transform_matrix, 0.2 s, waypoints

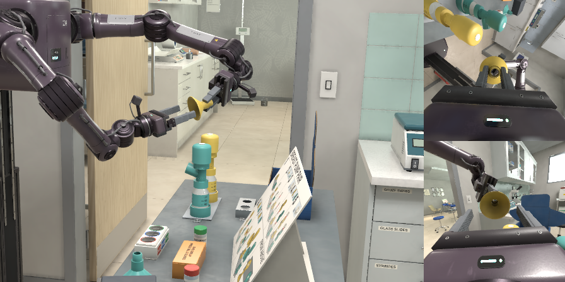R 522 52 1150, 75 61 26, 63 -78 0, 100. L 585 103 1171, -41 -80 -44, 14 -53 84, 27. Base. Camera 920 -1736 1471, -16 96 -22, 98 17 3
right matrix: -0.199 0.630 0.750 0.522 -0.165 -0.776 0.608 0.052 0.966 -0.002 0.259 1.150; gripper: 0.100
left matrix: 0.903 0.144 -0.406 0.585 -0.275 -0.531 -0.802 0.103 -0.331 0.835 -0.439 1.171; gripper: 0.027
base: 0.000 0.000 0.000

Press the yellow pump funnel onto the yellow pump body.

right matrix: -0.195 0.630 0.752 0.543 -0.163 -0.777 0.608 0.068 0.967 -0.004 0.254 1.156
left matrix: 0.905 0.145 -0.399 0.585 -0.269 -0.533 -0.802 0.103 -0.329 0.833 -0.444 1.171; gripper: 0.021
